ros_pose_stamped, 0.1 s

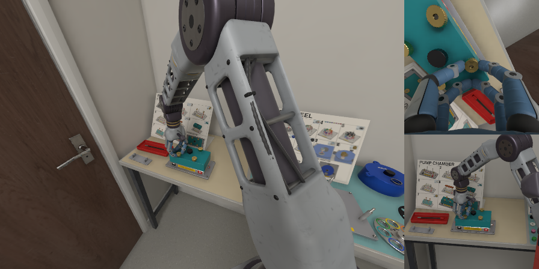R 838 115 99, 1 0 -100, -31 95 0, 19, tips 18 -17 147, 18 18 146, -18 5 143, -18 -6 143. Base. Head -18 33. Camera 297 162 541, 80 -26 -54, -31 -95 0
pose: {position: {x: 0.8375, y: 0.1155, z: 0.0994}, orientation: {x: -0.157, y: 0.988, z: -0.001, w: 0.004}}
gripper: {position: 0.0194}
thumb: {thumb_x: 0.0184, thumb_y: -0.0174, thumb_z: 0.1466}
index: {index_x: 0.0184, index_y: 0.0180, index_z: 0.1463}
middle: {middle_x: -0.0184, middle_y: 0.0054, middle_z: 0.1429}
ring: {ring_x: -0.0184, ring_y: -0.0063, ring_z: 0.1427}
base: {forward: 0.0000, left: 0.0000, turn_left: 0.000}
head: {pan: -0.319, tilt: 0.574}

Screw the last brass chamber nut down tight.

pose: {position: {x: 0.8382, y: 0.1083, z: 0.0999}, orientation: {x: 0.047, y: 0.999, z: -0.001, w: 0.002}}
gripper: {position: 0.0049}
thumb: {thumb_x: 0.0184, thumb_y: -0.0104, thumb_z: 0.1441}
index: {index_x: 0.0184, index_y: 0.0085, index_z: 0.1433}
middle: {middle_x: -0.0184, middle_y: 0.0029, middle_z: 0.1419}
ring: {ring_x: -0.0184, ring_y: -0.0044, ring_z: 0.1417}
head: {pan: -0.316, tilt: 0.574}
